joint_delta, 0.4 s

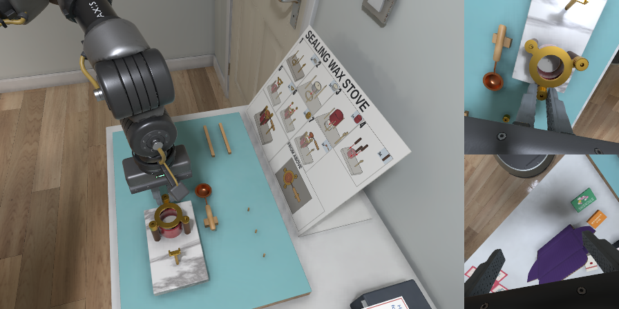R joints 148 12 -128 111 -48 45 -152, 451 -124 362, 0 0 -100, 36 93 0, 110. L joints 111 52 -124 123 -69 2 -96, 429 354 111, 0 0 -100, -96 -27 0, 15. Torso joints 720. Base. Camera 512 15 663, 9 62 -78, 100 -9 4

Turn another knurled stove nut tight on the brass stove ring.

R500500500499500500500500 L500500499499501500406493 B500500500
